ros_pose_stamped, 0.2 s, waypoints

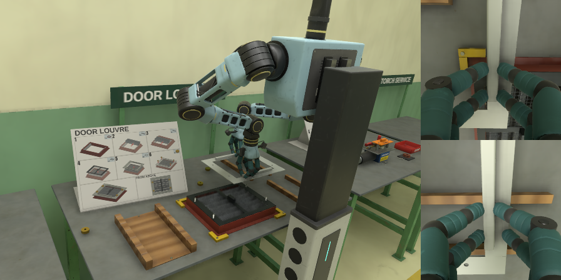R 436 -94 89, 1 2 -100, 100 -4 1, 7, tips 19 -14 130, 19 9 131, -19 21 131, -19 -14 130. L 247 19 89, 0 -3 -100, -100 4 0, 7, tips 19 14 131, 19 -9 131, -19 -10 130, -19 13 130. Base. Camera -606 924 685, 73 -59 -35, -60 -79 9
right_pose: {position: {x: 0.4356, y: -0.0940, z: 0.0886}, orientation: {x: -0.720, y: -0.694, z: -0.012, w: 0.005}}
right_gripper: {position: 0.0069}
right_thumb: {thumb_x: 0.0186, thumb_y: -0.0137, thumb_z: 0.1303}
right_index: {index_x: 0.0186, index_y: 0.0094, index_z: 0.1305}
right_middle: {middle_x: -0.0186, middle_y: 0.0214, middle_z: 0.1310}
right_ring: {ring_x: -0.0186, ring_y: -0.0139, ring_z: 0.1305}
left_pose: {position: {x: 0.2472, y: 0.0192, z: 0.0893}, orientation: {x: 0.694, y: -0.720, z: 0.011, w: 0.012}}
left_gripper: {position: 0.0067}
left_thumb: {thumb_x: 0.0185, thumb_y: 0.0135, thumb_z: 0.1307}
left_index: {index_x: 0.0186, index_y: -0.0094, index_z: 0.1309}
left_middle: {middle_x: -0.0186, middle_y: -0.0097, middle_z: 0.1302}
left_ring: {ring_x: -0.0186, ring_y: 0.0135, ring_z: 0.1305}
base: {forward: 0.0000, left: 0.0000, turn_left: 0.000}

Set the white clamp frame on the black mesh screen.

right_pose: {position: {x: 0.3937, y: -0.0431, z: 0.0900}, orientation: {x: -0.719, y: -0.695, z: -0.011, w: 0.011}}
right_gripper: {position: 0.0000}
right_thumb: {thumb_x: 0.0186, thumb_y: 0.0011, thumb_z: 0.1242}
right_index: {index_x: 0.0186, index_y: -0.0142, index_z: 0.1168}
right_middle: {middle_x: -0.0186, middle_y: -0.0067, middle_z: 0.1180}
right_ring: {ring_x: -0.0186, ring_y: 0.0097, ring_z: 0.1178}
left_pose: {position: {x: 0.2066, y: 0.0695, z: 0.0909}, orientation: {x: 0.695, y: -0.719, z: 0.008, w: 0.011}}
left_gripper: {position: 0.0000}
left_thumb: {thumb_x: 0.0185, thumb_y: -0.0041, thumb_z: 0.1228}
left_index: {index_x: 0.0186, index_y: 0.0160, index_z: 0.1169}
left_middle: {middle_x: -0.0186, middle_y: 0.0129, middle_z: 0.1173}
left_ring: {ring_x: -0.0186, ring_y: -0.0111, ring_z: 0.1177}
